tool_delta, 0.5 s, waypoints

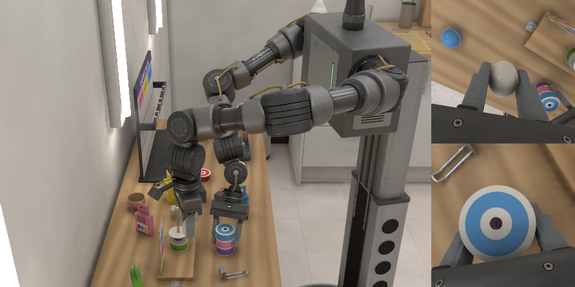R 21 1054 1332, -16 83 -53, -96 0 29, 58. L -74 852 1131, 0 100 0, -28 0 96, 30. Camera 1089, 0 47 88, 100 1 0

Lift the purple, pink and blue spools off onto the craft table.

R498500504500500500519 L500501500500500500489
